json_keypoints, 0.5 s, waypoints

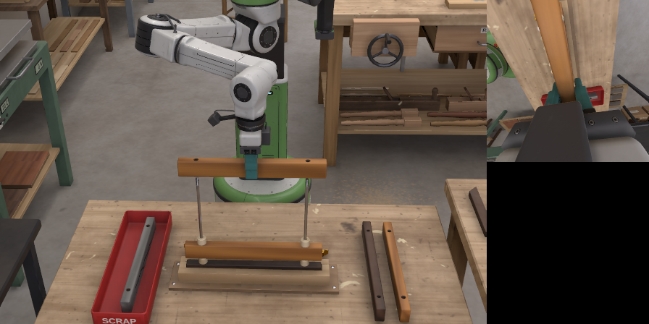R 832 9 1090, 0 0 -100, 100 0 0, 28. Base. Camera 2205 87 1967, -85 -6 -53, -6 100 -2
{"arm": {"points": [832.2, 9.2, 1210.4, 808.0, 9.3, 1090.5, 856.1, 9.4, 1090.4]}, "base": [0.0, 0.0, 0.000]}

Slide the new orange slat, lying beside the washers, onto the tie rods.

{"arm": {"points": [830.9, 9.2, 1074.4, 820.7, 9.5, 954.5, 840.9, 9.5, 954.4]}, "base": [0.1, -0.2, 0.000]}
